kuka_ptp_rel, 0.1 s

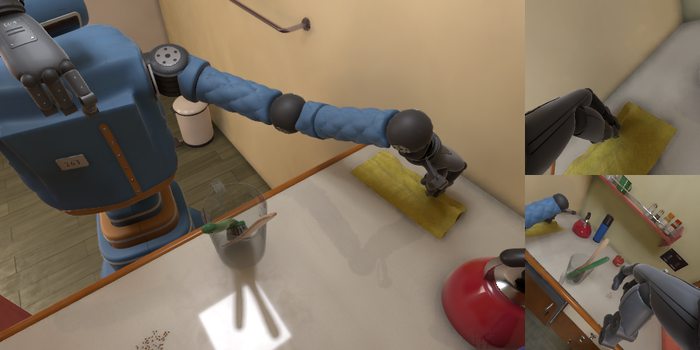R joints 146 6 -75 88 -80 94 -112, 409 80 315, 0 0 -100, 94 35 0, 28, tips 17 16 108, 27 77 109, 6 44 75, -13 40 66. L joints 82 46 -23 50 4 -99 60, 607 683 40, 0 4 -100, -3 -100 -4, 0, tips 15 -43 124, 24 -50 125, 6 -51 125, -13 -47 121. Torso joints 232. Camera 897 199 602, -64 22 -74, 38 92 -5

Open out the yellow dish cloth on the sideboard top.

R: GRIP(28.4)
L: PTP_REL {A1 0.07, A2 -0.06, A3 -0.03, A4 -0.06, A5 -0.04, A6 -0.01, A7 0.01}
L: SET_thumb({thumb_x -0.7, thumb_y 6.7, thumb_z 2.2})
L: SET_index({index_x 0.4, index_y -4.8, index_z 1.3})
L: SET_middle({middle_x 0.0, middle_y -2.3, middle_z 0.9})
L: SET_ring({ring_x 0.1, ring_y -2.1, ring_z 0.0})
